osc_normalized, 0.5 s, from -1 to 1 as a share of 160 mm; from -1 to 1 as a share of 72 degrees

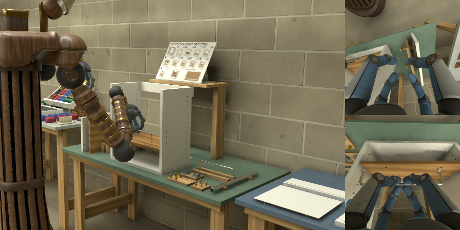R 588 107 247, 55 17 -82, 36 83 42, 14, tips 0 -18 176, 17 -1 175, 0 15 175, -14 1 175. L 423 552 459, 20 -1 -98, -69 71 -14, 50, tips 0 35 179, 35 0 179, 0 -35 179, -35 0 179. Base. Camera -459 -1976 726, 52 84 -16, 85 -52 2

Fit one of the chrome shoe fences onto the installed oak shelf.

[0.181, 0.351, -0.101, -0.014, 0.007, -0.018, 1.00, 0.000, 0.000, 0.000, 0.000, 0.000, 0.000, 0.000, 0.000, 0.000, 0.000, 0.000, 0.000, -0.001, 0.000, 0.000, 0.000, 0.000, 0.000, 0.48, 0.000, 0.000, 0.000, 0.000, 0.000, 0.000, 0.000, 0.000, 0.000, 0.000, 0.000, 0.000, 0.000, 0.000, 0.000]
